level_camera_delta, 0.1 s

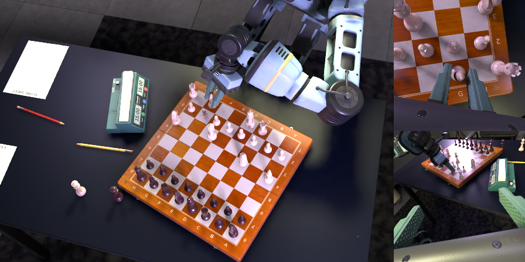R -227 968 1119, 28 39 -88, -95 -1 -31, 110. L -56 1172 737, -34 91 -25, -58 0 81, 23. Base. Camera 1232, -7 88 47, 100 8 0

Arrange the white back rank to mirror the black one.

L500492500500500500506 B500500500
